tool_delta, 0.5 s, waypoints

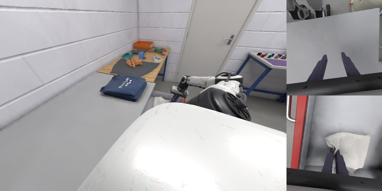R 255 608 613, -24 97 7, -94 -24 24, 9. L -425 368 -183, 0 100 0, -34 0 -94, 50. Base. Head -62 40. Camera 1337, 0 64 76, 100 0 0

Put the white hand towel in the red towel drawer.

R502482507500498506497 L500500500 B500500500
